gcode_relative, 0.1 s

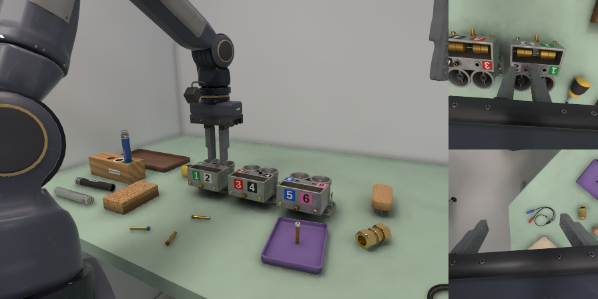R 439 -44 288, 0 0 -100, 0 100 0, 110. L 371 474 97, 0 0 -100, -65 76 0, 22. Camera 212 -166 294, 25 93 -27, 96 -27 -4

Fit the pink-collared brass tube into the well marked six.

T1 G91 G1 X0.4 Y0.2 Z-0.2
T2 G91 G1 X-1.0 Y0.1 Z-4.4
